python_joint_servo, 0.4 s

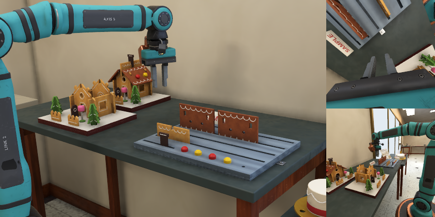R joints 1 -6 100 0 86 -79, 592 -10 163, 0 1 -100, -98 22 0, 26. Camera -232 -1210 474, 55 79 -27, 81 -58 -4
arm.servo_j([0.022, -0.110, 1.748, 0.007, 1.503, -1.375])
arm.gripper.move(0.026)

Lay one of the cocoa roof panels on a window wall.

arm.servo_j([0.152, -0.047, 1.696, 0.002, 1.498, -1.826])
